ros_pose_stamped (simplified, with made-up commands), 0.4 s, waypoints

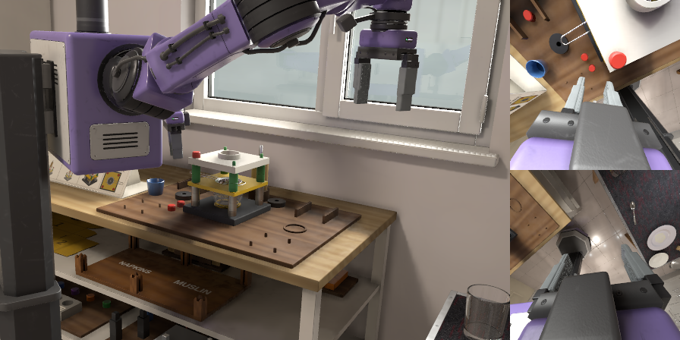R 448 -399 421, 0 0 -100, 0 -100 0, 94. L 360 290 189, 10 -3 -99, -26 -96 0, 38. Base. Camera -256 -1058 515, 54 81 -24, 84 -54 4
right_pose: {position: {x: 0.4479, y: -0.3986, z: 0.4206}, orientation: {x: 1.000, y: 0.000, z: 0.002, w: 0.001}}
right_gripper: {position: 0.0940}
left_pose: {position: {x: 0.3604, y: 0.2903, z: 0.1893}, orientation: {x: 0.990, y: -0.133, z: 0.050, w: 0.007}}
left_gripper: {position: 0.0377}
base: {forward: 0.0000, left: 0.0000, turn_left: 0.000}

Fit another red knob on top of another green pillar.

right_pose: {position: {x: 0.4504, y: -0.4000, z: 0.4191}, orientation: {x: 1.000, y: 0.000, z: 0.001, w: 0.001}}
left_pose: {position: {x: 0.3516, y: 0.2994, z: 0.0295}, orientation: {x: 0.991, y: -0.102, z: 0.084, w: 0.012}}
